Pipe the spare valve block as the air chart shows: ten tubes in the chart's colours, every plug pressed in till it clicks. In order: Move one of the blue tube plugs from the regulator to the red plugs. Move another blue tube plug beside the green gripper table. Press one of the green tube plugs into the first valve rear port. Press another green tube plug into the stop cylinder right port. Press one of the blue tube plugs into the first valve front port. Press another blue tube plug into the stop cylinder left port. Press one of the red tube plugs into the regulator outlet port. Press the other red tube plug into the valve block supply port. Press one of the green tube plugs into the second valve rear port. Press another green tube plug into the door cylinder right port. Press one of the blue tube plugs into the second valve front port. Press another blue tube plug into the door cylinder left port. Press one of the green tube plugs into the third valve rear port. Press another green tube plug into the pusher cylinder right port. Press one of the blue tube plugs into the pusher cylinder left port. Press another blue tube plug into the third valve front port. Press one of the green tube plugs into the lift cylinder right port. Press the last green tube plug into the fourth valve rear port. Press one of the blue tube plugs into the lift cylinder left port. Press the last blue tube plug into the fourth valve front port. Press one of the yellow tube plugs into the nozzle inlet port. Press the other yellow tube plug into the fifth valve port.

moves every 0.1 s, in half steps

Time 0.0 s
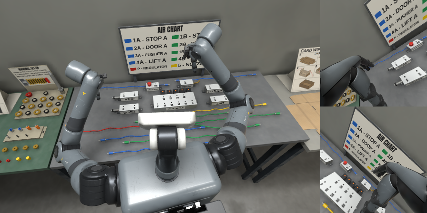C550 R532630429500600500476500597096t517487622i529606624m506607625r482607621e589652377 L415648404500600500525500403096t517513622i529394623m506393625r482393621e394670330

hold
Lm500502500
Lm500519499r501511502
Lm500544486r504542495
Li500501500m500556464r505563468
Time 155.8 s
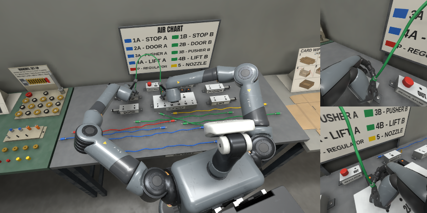C550 R497698439442575530560515578000t515534607i525557610m506545564r486543556e586619390 L451697450547574548577492437001t516466608i525444609m506455563r486457556e428638328

R502498502496500502500 L496500502494500498500
R504496502492500503500 L496500502490500493500e502502504
R504498500494500502500
R504502498 L496502498498500498500
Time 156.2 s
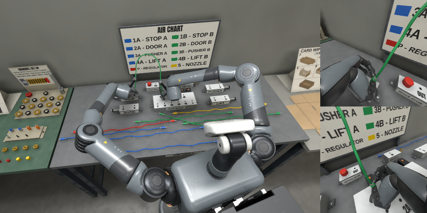C550 R497697439440576527560519578000t515534607i525557610m506545564r486543556e588620390 L451697450549575545577487437000t515466608i525444609m506455563r486457556e428638328

R506504496t507519490i498480484m500500499 L492502495i499522482
R510504497t507518491i499481485 L488502493
R512504495t507520489i498479483 L487504491
R512506495t507523487i498477481 L485504489
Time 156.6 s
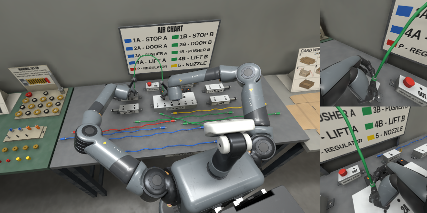C550 R498697438440575527560519578001t517534608i525557610m506545563r486543556e589619390 L450697449550574545576487437001t515466608i525444609m506455563r486457556e428638327

Rm500500501 L487506491
R504508498
L492508495
R500508498 L490508495
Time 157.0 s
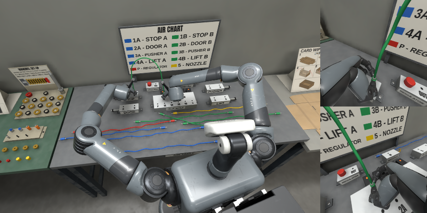C550 R499697438440575527560519578001t517534608i525557610m506545564r486543556e590619390 L449697448550574545576487437001t515466608i525444610m506455563r486457556e427638327

hold
L492506495
R502508498 L494504498
hold
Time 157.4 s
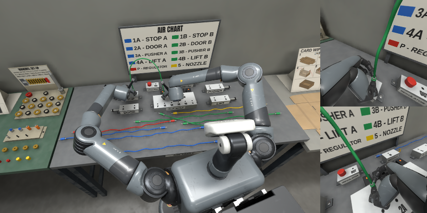C550 R499697438440575527560519578001t517534608i525557610m506545564r486543556e590619390 L449697448550574545576487437001t515466608i525444610m506455563r486457556e427639327

hold
hold
hold
L494506496498500502500
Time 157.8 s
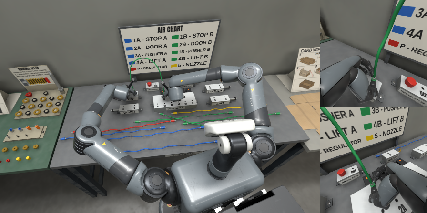C550 R499697438440575527560519578001t517534608i525557610m506545564r486543556e590619390 L449697448550574545576487437001t515466608i525444610m506455563r486457556e427639327

R500500498 L498508498495500512500
R500492500 L500512500491500519500
R496488502 L500514500489498519500
R492488501t507519490i499480484m500500499 L498518500489498515500t508476486i498523481
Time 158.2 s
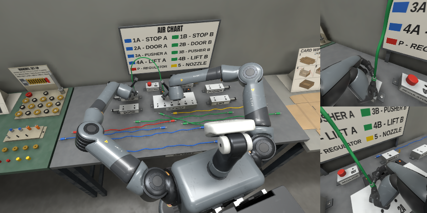C550 R499696438441576527560519578001t516534608i525557610m506545564r486543556e590619390 L449698449542581541578492437001t516466608i525444610m506455563r486457556e430636329

R488494501504500498500t506515493i499483488m500500498r500500499 L496522500491498509500
R488498503506500496500t505510496i499487491 L496528500
hold
R496502504m500500501 L496528498496500502500
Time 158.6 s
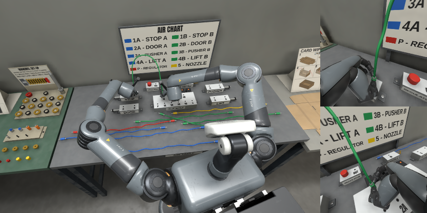C550 R498695438442576529560516578001t517533608i525557610m506545562r486543556e588618390 L449698449539583540578493438001t517467608i525443610m506455563r486457556e431635331

hold
hold
L498522500
hold
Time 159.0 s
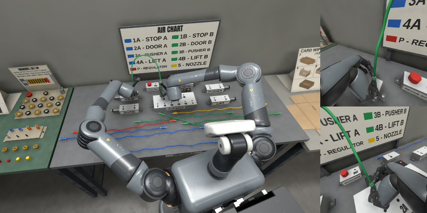C550 R498695438442576529560516578001t518533608i525557610m506545563r486543555e588618390 L449700449538584539578493438001t518467608i525444609m506455563r486457556e431636331

R498502504
hold
R498504504
hold
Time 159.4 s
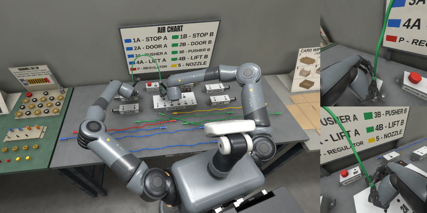C550 R498695438442576529560516578001t518533608i525557610m506545563r486543555e587619390 L449700449538584539578493438001t518467608i525444609m506455563r486457556e431636331

hold
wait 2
L500508500500500500500t504485493i499515490
L502502500t501497499i500503499
R498500502 L502500500t500501500i500499500
